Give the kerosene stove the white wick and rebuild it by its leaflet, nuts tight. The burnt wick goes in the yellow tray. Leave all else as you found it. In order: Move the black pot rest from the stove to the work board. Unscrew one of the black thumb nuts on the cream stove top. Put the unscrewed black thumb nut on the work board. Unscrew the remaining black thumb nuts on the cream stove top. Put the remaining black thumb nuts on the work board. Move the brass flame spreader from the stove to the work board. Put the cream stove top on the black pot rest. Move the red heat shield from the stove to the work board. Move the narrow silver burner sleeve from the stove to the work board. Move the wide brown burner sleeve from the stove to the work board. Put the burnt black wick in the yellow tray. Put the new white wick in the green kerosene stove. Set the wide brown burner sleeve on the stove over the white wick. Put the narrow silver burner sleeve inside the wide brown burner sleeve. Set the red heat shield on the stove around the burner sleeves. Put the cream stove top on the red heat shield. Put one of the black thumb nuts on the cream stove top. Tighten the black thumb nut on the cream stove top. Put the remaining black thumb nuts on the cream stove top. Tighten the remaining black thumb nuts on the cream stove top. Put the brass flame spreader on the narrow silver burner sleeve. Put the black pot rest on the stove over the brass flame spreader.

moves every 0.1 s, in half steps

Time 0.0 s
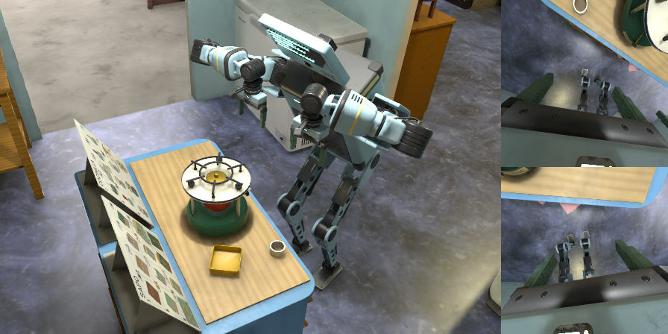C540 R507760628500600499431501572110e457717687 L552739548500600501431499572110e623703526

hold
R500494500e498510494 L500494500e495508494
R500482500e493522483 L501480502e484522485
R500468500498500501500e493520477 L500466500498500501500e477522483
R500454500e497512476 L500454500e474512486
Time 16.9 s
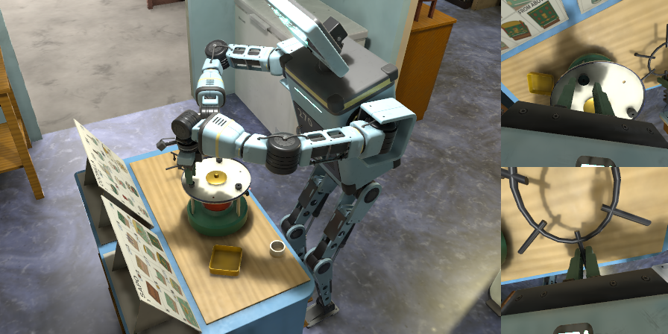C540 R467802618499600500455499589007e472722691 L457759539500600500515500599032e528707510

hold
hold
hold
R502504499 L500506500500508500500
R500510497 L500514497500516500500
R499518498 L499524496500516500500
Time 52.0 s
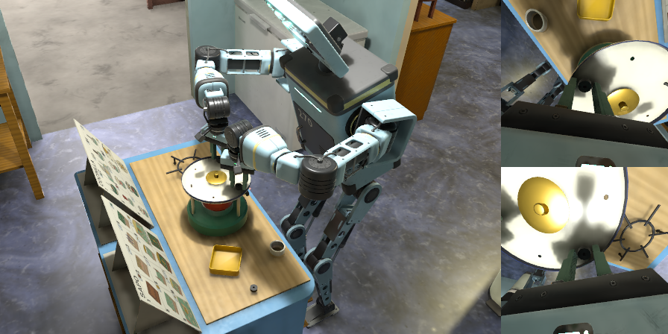C540 R477765572499600500418499557030e464708649 L497765537500600500406500535031e550704482

R500498500500608500500 L500500500500606500500
R500502500500608500500e500496500 L500502500498608501500e500502500
R500500500500608500500 L500500500498608501500
R500500500499606498500 L500500500500608500500
R500500500499606498500e500494503 L500500500500606500500
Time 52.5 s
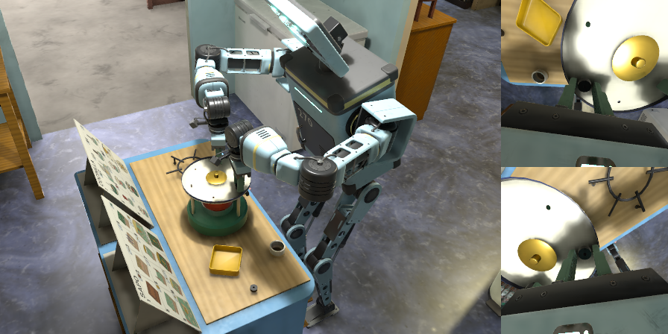C540 R478764572499600500506500600030e464707649 L497765537500600500481500598031e550705481

R500500500500608500500 L500500500500606500500
R500500500500608500500 L500500500500608500500
R500500500500596500500 L500500500498598501500e498500501
R500500500500558500500 L500500500498558501500
hold
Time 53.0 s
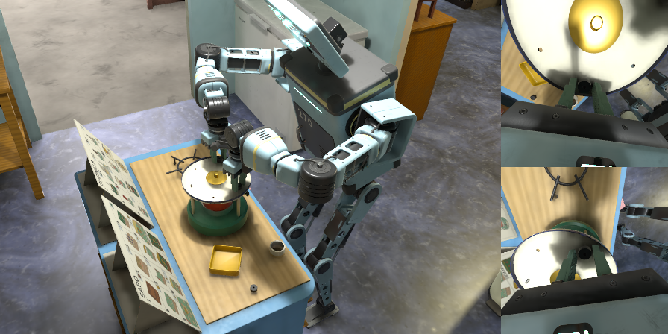C540 R477764572499600500579501561030e464706649 L497765537499600500562500579031e550706481

hold
R500500500500500500470 L500500500500500500470
hold
hold
hold
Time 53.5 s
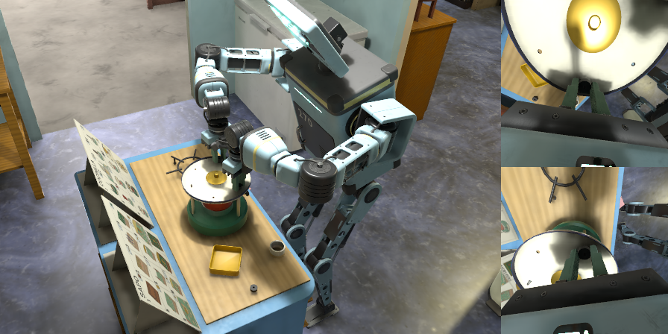C540 R478764572499600500580501560022e464706649 L497765537499600500562500578023e550706481

hold
hold
R499500498500454500500e500496500 L500500500502454499500
R499500498500408500500 L500500500502410499500
R500500500500394500500 L500500500502394499500
R500500500500394500500e501502502 L500500500502392499500e500492503
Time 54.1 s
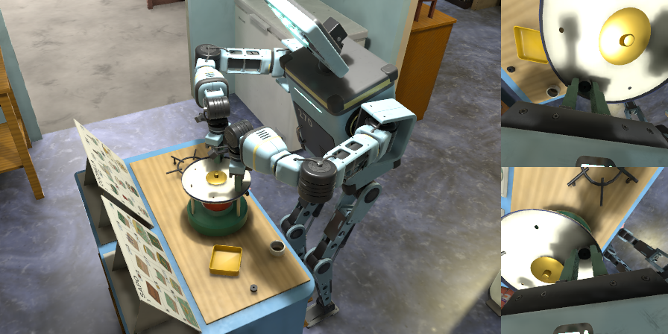C540 R478764572499600500528500596022e464706649 L497765537500600500504500600023e549706481

R500500500500394500500 L500500500502392499500
R500500500500392500500 L500500500502392499500
R500500500500392500500e498502501 L500500500503394500500e502494499
R500500500500392500500 L500500500503394500500
R500500500500392500500 L500500500503392500500
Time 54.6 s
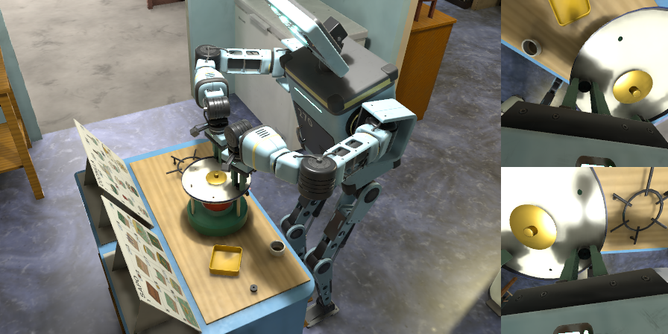C540 R478764572499600500433499574022e464707649 L497765537500600499417501556023e549704482

R500500500500394500500 L500500500501392502500
R500500500500394500500e500500500 L500500500501392502500e503490500
R500500500500392500500 L500500500501392502500
R500500500500392500500 L500500500501394502500
R500500500500392500500e500500500 L502500499501394502500e503492497
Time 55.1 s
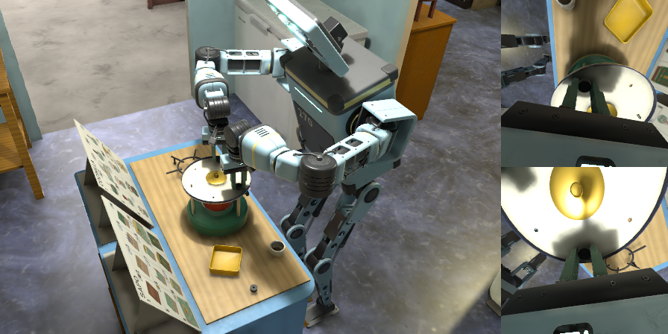C540 R478764572499600500400499493022e464709649 L497765537501600500405501468023e549702482

R500500500500392500500 L502500499501392502500
R500500500500394500500 L502500499501392502500
R497500500500394500500 L502500499500392500500e501488502
R497500500500392500500 L502500499500394500500
R497500500500392500500e500498500 L503500500500394500500
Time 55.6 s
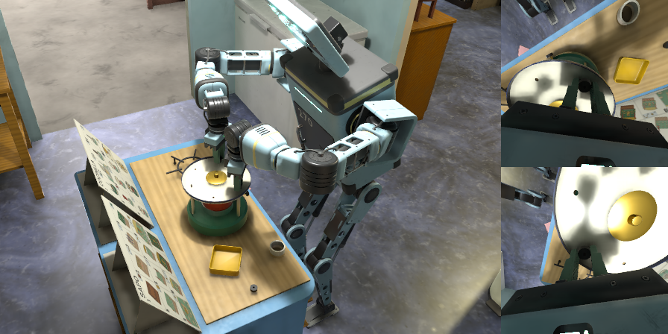C540 R478764572499600500454500411022e464709649 L496765537500600500477500403023e550700482

R499500498500394500500 L503500500500392500500
R499500498500394500500 L503500500500392500500
R497500500500392500500e500500500 L501500502500394500500e500486503
R497500500500392500500 L501500502502394499500
R499500498498394501500 L501500502502392499500
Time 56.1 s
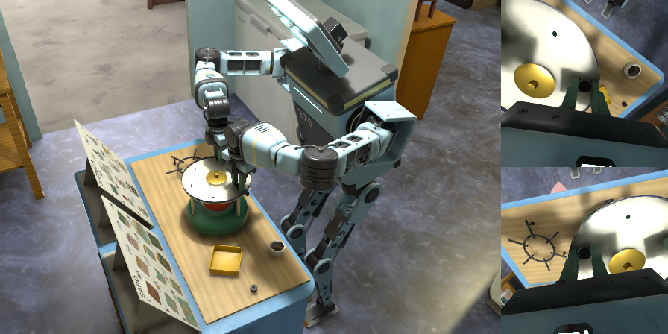C540 R478764572499600500559500419022e464710649 L496765537500600500578500437023e550697483

R499500498498394501500 L501500502500392500500
R499500498498392501500e500498500 L501500502500394500500e501484504
R499500498498392501500 L501500502503394500500
R499500498498400501510 L501500502501400502510
R499500498498438501508 L501500502500438500508
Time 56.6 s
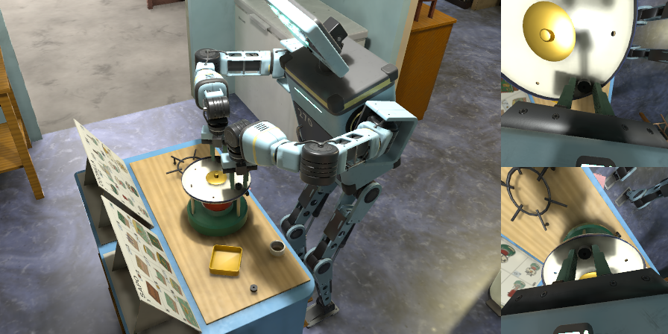C540 R478764572499600500600501496029e464711649 L497765537500600500598500521032e550694484

R500500500500478500500 L500500500500478500500
hold
R500500500500508500500 L500500500500508500500
R500500500500546500500e500492500 L500500500500546500500
R500500500500586500500 L500500500500586500500
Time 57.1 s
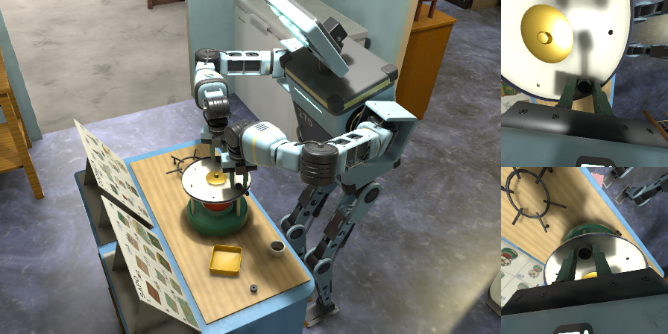C540 R477764572499600500598501482030e464710649 L497765537500600500600500507031e550694484

R500500500500604500500 L500500500500604500500e502508496
R500500500500606500500 L500500500500606500500
R500500500500606500500 L500500500500608500500
R500500500500608500500e500494500 L500500500500608500500
R500500500500608500500 L500500500500606500500
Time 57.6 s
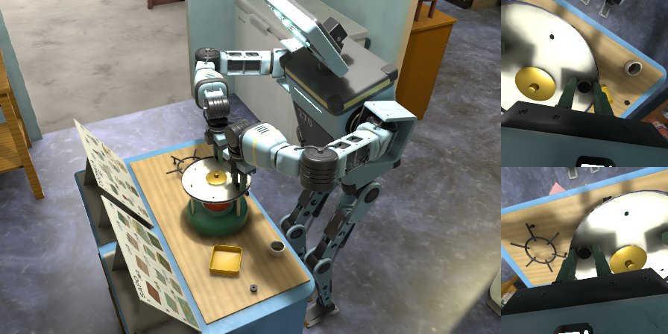C540 R477764572499600500537500407030e464710649 L497764537500600500559500419031e550697483

R500500500500606500500 L500500500500606500500
R500500500500606500500 L499500498500608500500e500506500
R500500500500608500500 L499500498500608500500
R500500500500608500500e500494500 L500500500500606500500
R500502500502608499500 L500502500500606500500
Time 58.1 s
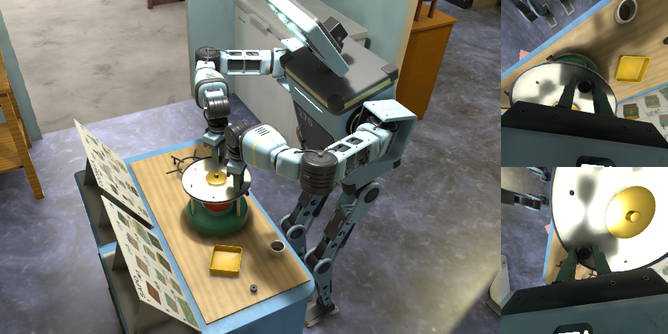C540 R477764572499600500440499420030e464709649 L497765537500600500463500407031e550700482

R500498500500606500500 L500500500500608500500
R500498500500606500500e500494500 L500500500500608500500e502502499
R500500500500608500500 L500500500500606500500
R500500500500608500500 L500498500498606501500
R500502500500606500500e500494503 L500502500500608500500
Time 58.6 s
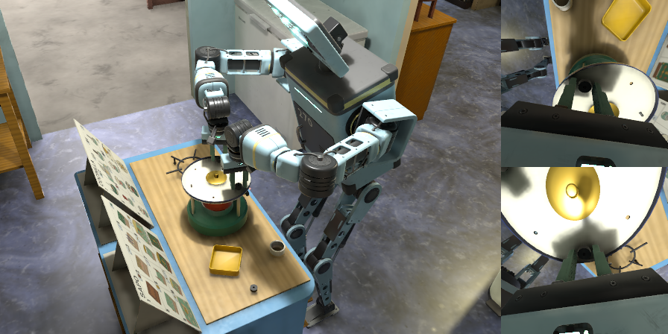C540 R478764572499600500400499508030e464708649 L497765537500600500401500483031e550702482

R500500500500606500500 L500500500500608500500
R500500500500608500500 L500500500500606500500
R500500500499608498500 L500500500500606500500
R500500500499608498500e501494502 L500500500500608500500e500502500
R500500500500608500500 L500500500500608500500
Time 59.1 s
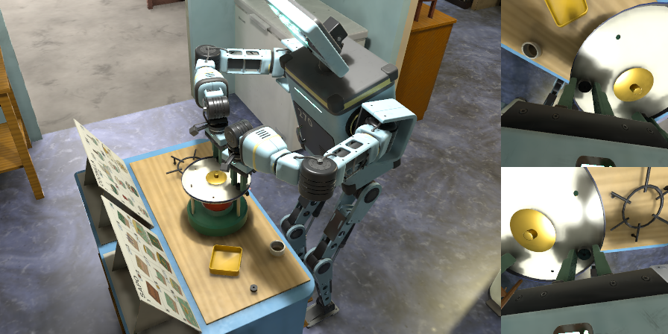C540 R477764572499600500455500589030e464707649 L497764537500600500434500575031e550704482

R500500500500606500500 L500500500500608500500
R500502500500606500500e500494500 L500502500500606500500
R500500500500608500500 L500500500498606501500
R502498499500608500500 L500500500498608501500
R500498500500606500500 L500500500500608500500e500500500
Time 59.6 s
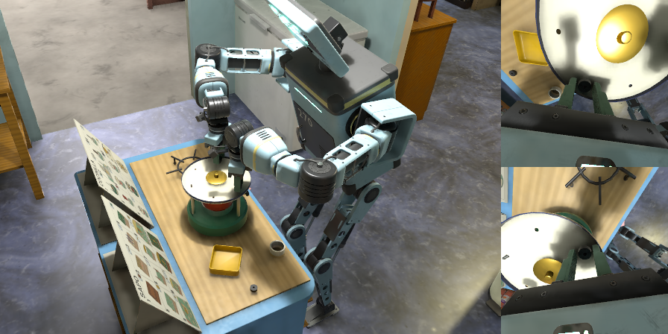C540 R478764572499600500552500585030e465706649 L497765537500600500529500596031e550707481

R500500500500598500500 L500500500500600500500
R500500500500562500500e501492502 L500498500500562500500
R500500500500522500500
R500500500
R501504502500500500470 L500502500500500500469
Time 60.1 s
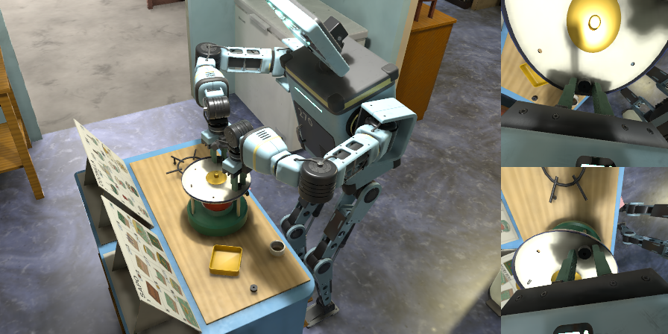C540 R478764572499600500580501560030e465705648 L497765537500600501562500578031e550706481

R500500500
L500500500
hold
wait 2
R500498500500454500500 L500500500500454500500
R500498500500410500500 L500500500500410500500
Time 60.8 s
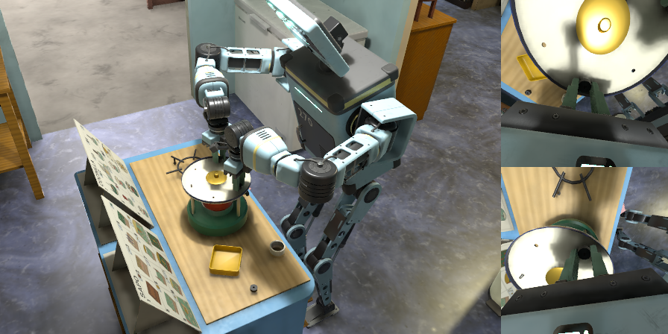C540 R478764572499600500571501571023e465705649 L497765537500600500551500586022e550706481

R500498500500394500500e498502501 L500500500500394500500
R499498498500394500500 L500500500502394499500e498490501
R499498498500394500500 L500498500502394499500
R499498498500392500500 L500498500502392499500
R499498498500392500500e500500503 L500498500502392499500
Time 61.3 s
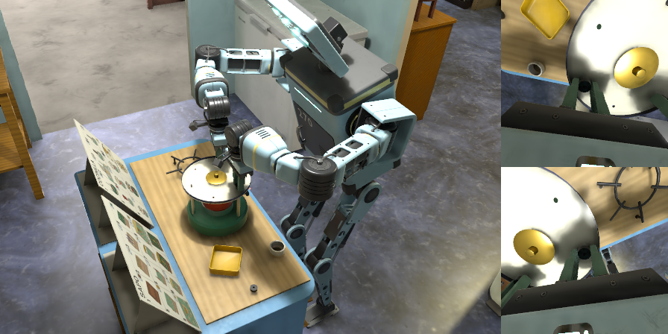C540 R478764572499600500478500598023e464707649 L497764537500600500455500589022e550705482

R499498498500392500500 L500498500502392499500
R499496498500392500500 L500498500500392500500
R499496498500394500500 L500498500501394502500e503488500
R499496498500394500500 L500498500501394502500
R499496498500392500500e500498500 L500498500501392502500
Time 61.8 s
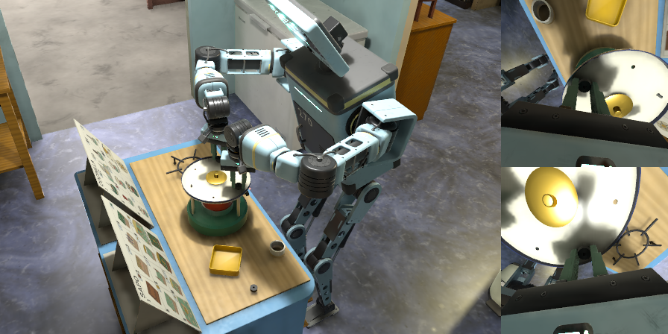C540 R478764572499600500403499523023e464708649 L497764537500600500400500498022e549703482

R500496500500392500500 L502498499501392502500
R500496500500394500500 L502496499501392502500e503488500
R500496500500394500500 L502496499500392500500
R500496500500392500500 L502496499500394500500
R500496500500392500500e500498500 L502496499500394500500e502488499
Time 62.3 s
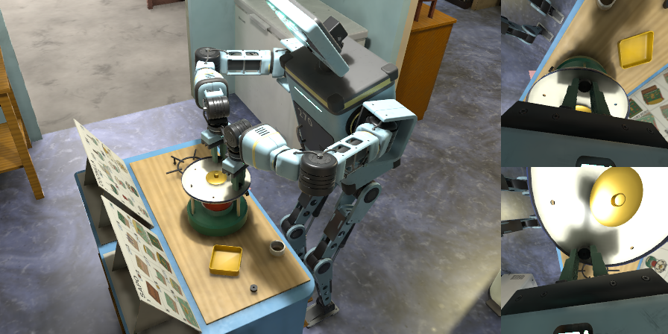C540 R477764572499600500422499437023e464709649 L496764537500600500440500420022e549701482

R500494500500392500500 L502496499500392500500
R500494500500392500500 L502496499500392500500
R500494500500394500500e500498500 L503496500500392500500e503486500
R500494500498394501500 L503496500500392500500
R502494499498392501500 L503496500500394500500
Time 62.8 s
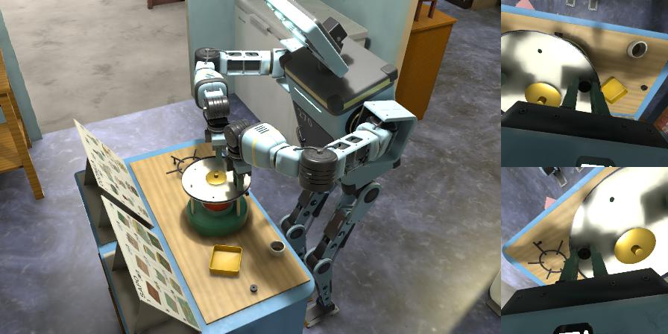C540 R477764572499600500522500403023e464709649 L496764537500600499547499411022e549698483

R502494499500392500500e500498500 L503496500501394502500e504484502
R502494499500392500500 L503496500501392502500
R503494500500392500500 L503496500501392502500
R501494502500394500500e500498503 L501496502500394500500
R501494502500394500500 L501494502500394500500
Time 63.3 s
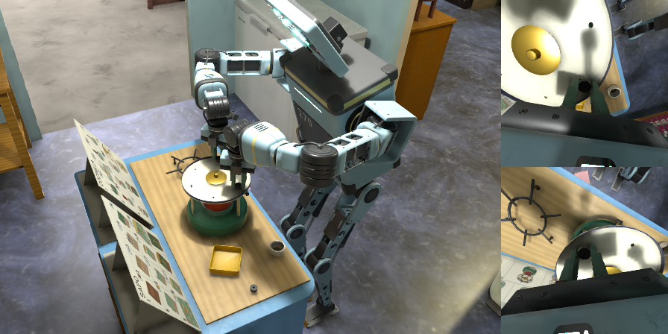C540 R477764572499600500595501468023e464710649 L496764537501600500600499492022e550695484

R500494500500400500500 L501494502501400502500e503482503
R503494500500438500500 L503494500501438502500
R503500500500478500500 L503500500500478500500
hold
L500502500
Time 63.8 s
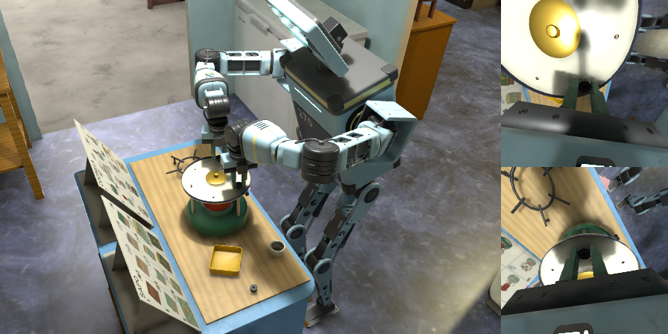C540 R477763572499600500600501505023e464710649 L497763537500600500595500531022e550692484

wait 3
R501500502
hold
hold
R501496502 L500496500
R501494502 L500494500
hold
R503496500
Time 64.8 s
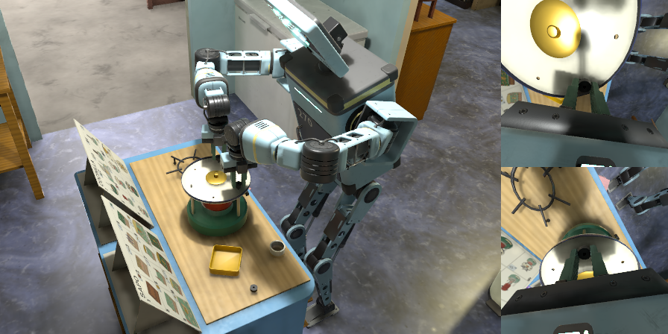C540 R477763572499600500600501505023e464710649 L497763537500600500595500530022e550692484

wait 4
L503498500
hold
L501498502
hold
hold
R503494500 L501494502
R503488500 L501490502
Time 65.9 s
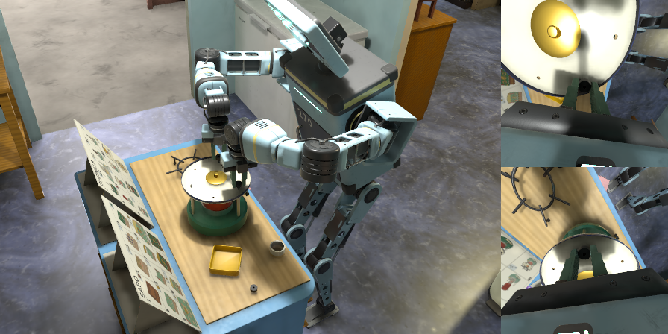C540 R478762572499600500600501505023e464710649 L497762537500600500595500530022e550692484

R501480502 L503480500
R500476500 L502474499
R499470498 L499468498
R499466498 L499464498
R498462501500504500500e503474503 L502464499500506500500
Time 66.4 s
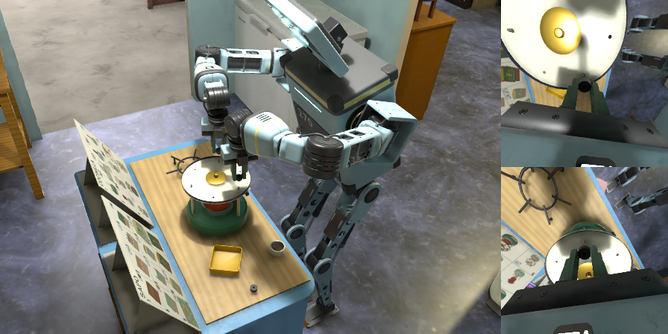C540 R478754572499600500600501505023e464706648 L497754537500600500596500530022e551689484

R501466507500512500500 L505468493500516500500
R503480516500534500500 L514482482500538500500
R505500527500560500500 L523504469499564498500
R506512537500582500500 L531520460500588500500
R507522544500598500500e499500544 L537528454500602500500
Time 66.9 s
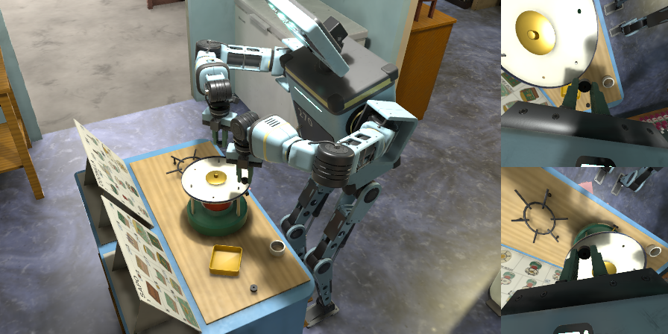C540 R479752579499600500589501454023e464704654 L503754530500600501596500473022e558690479

R510528547500606500500e500500548 L540532452500608500500
R510528547500608500500e501506547 L539534453498608501500
R507530544500606500500e501510544 L536538456498608501500
R506534540500606500500e502512538 L534542457499608498500e544526472
R506540534502606499500e502516533 L532544458499608498500e543526476
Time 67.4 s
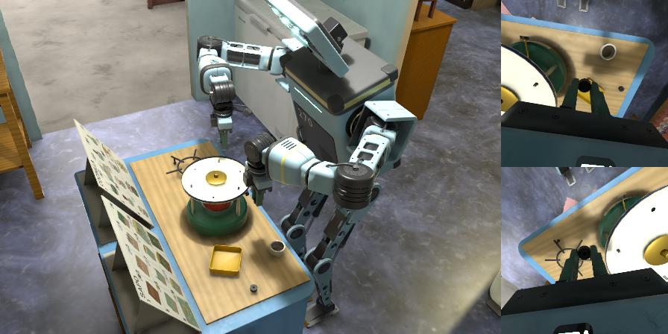C540 R481761591499600500508500400023e465706666 L513764517500600500527500404022e570699469

R505542527502604499500e502516527 L531542460500606500500e544526477
R504546523500602500500e501520523 L531544460500604500500e545526479
R504548523500602500500e501524523 L532546461500604500500e545526482
R506548522500600500500e503524521 L532542461498604501500e545524485
R503546521500602500500e504524520 L531542462498604501500e543522486
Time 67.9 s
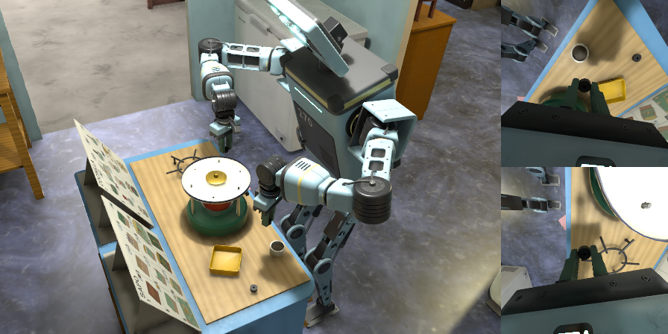C540 R482774598499600500423499436023e465711673 L522776507499600500435500424022e583706464

R504548520500602500500e504528520 L532544461499604498500e543520486
R503550519500602500500e505530517 L532544461499604498500e542518490
R503550516500602500500e505530514 L529542461500604500500e543516491
R503550513500602500500e505532512 L529544461500604500500e542516493
R502550511500600500500e506534510 L532544461499604498500e540514494
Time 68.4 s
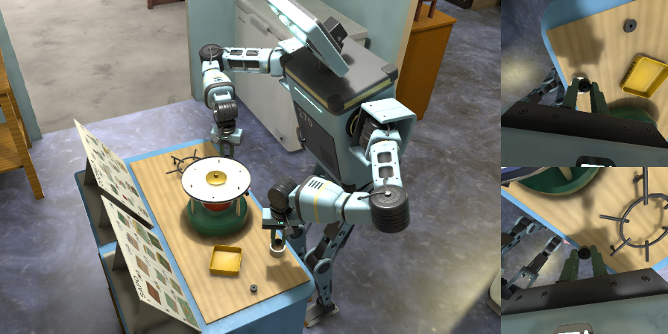C540 R483788602499600500404499527023e467720677 L530789496500600500401500512022e594711461

R502550511500598500500e506534510 L531542462500602500500e537512497
R501550510500594500500e507534508 L531544462500598500500e536512498
R501552507500586500500e505536506 L529548464500596500500e531514499
R500548506498570501500e507532505 L525546468498586501500e523512499
R501540504498544501500e505524503 L518542479499562498500
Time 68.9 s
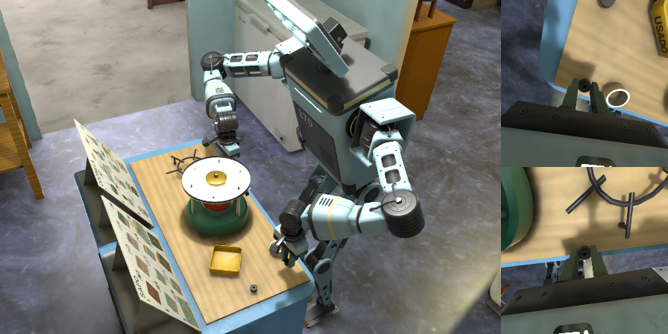C540 R483802605499600500450499587023e468729679 L538801486500600500445499583022e603715461

R501524502500520500500 L511532488499538498500
R500510500500506500500 L503516495
R500502500500502500500
L500500500
hold
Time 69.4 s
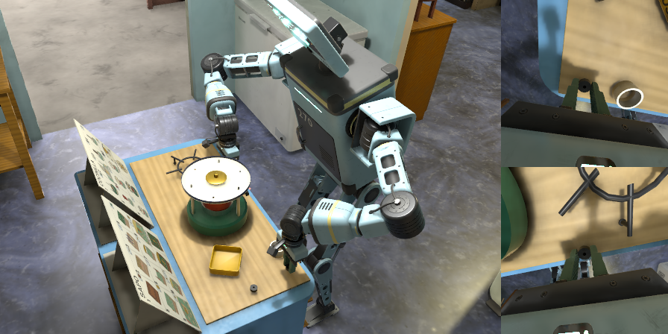C540 R483804605499600500455500589023e469731679 L539804485500600500454500589022e603716461

R500502500 L500502500501502502500
R499508498 L500506500
R499514498 L500514500500500500500
R500520500 L500522500
R500522500 L500522500
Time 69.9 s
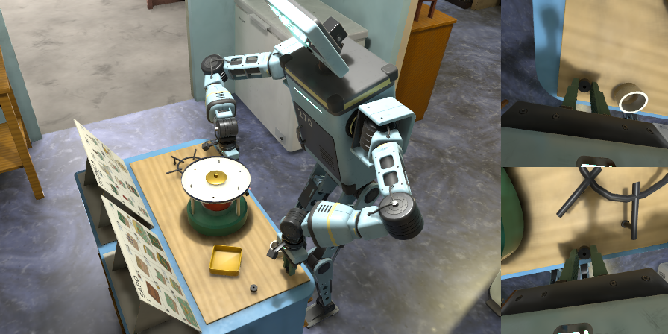C540 R483807605499600500455499589023e469732678 L539807485500600500455500589022e603717461

R500518500 L498516501
R500510500 L500508500
L500504500
hold
hold
R500502500500500500510 L500504500500500500511
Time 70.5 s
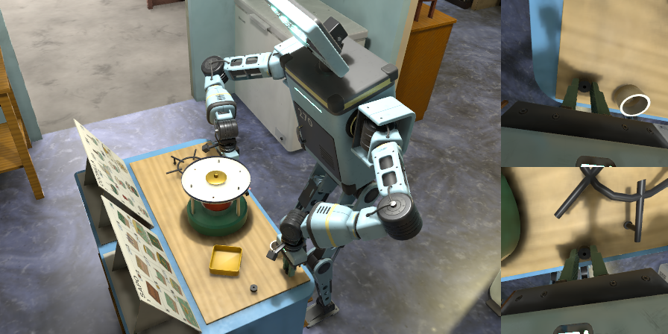C540 R483809605499600500455500589023e469734678 L539809485500600500455500589022e602718461

hold
hold
hold
R500492500 L500496500
R500478500 L502490499
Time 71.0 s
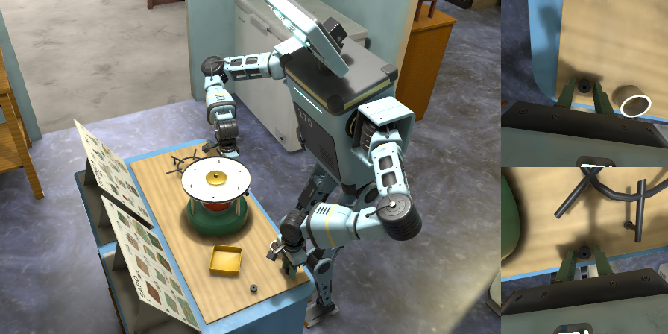C540 R483809605499600500455500589033e469734678 L539810485500600500455500589033e602718461

R500458500 L500480500
R500432500 L500466500
R499422498 L495452507
R500438500e494464502 L483442517
R500462500 L470436532
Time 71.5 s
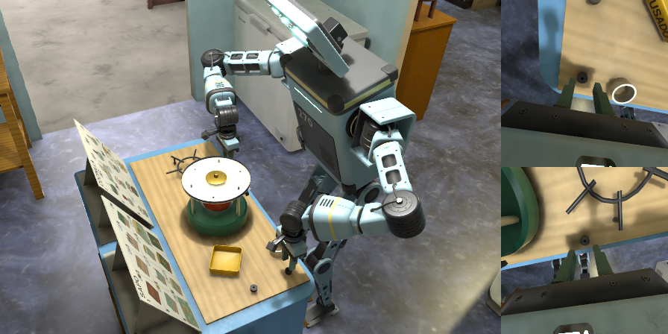C540 R483794604499600500455500589033e468726680 L538801486499600500455500589033e603715461

R498482501 L455432545
L445430556e436468506
L442428561e427464511
L442428561e424464516
L442430561
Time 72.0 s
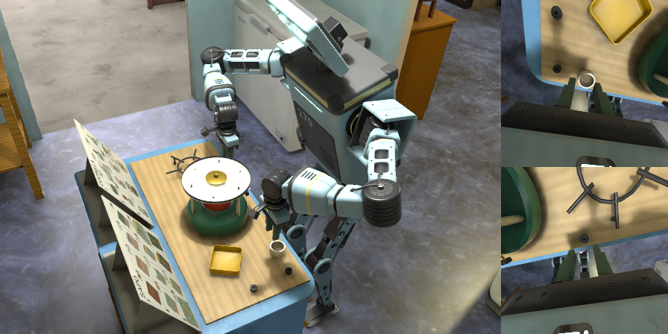C540 R483790605499600500455500589033e468724680 L523779502500600500455500589033e587706463

L442430561
L442428561
L441434563
L436442567e423464543
L433454572e422466550
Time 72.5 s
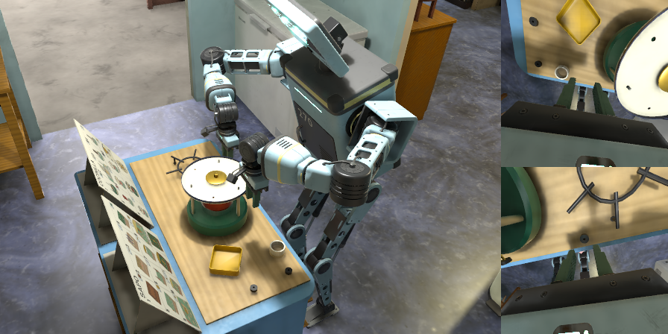C540 R483790605499600500455500589033e468724680 L507761519500600500455500589033e566697472

L428466576
L427478577
L425482579
L428488576
L433496572
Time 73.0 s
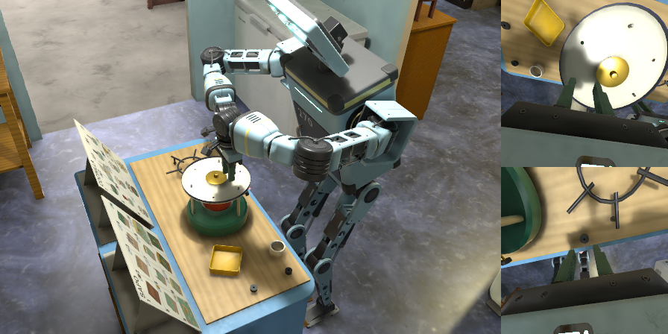C540 R483790605499600500455500589033e468724680 L486754540500600500455500589033e544694490

L445504559e451502562
L464514537e469504540
L482516519
hold
L498500501
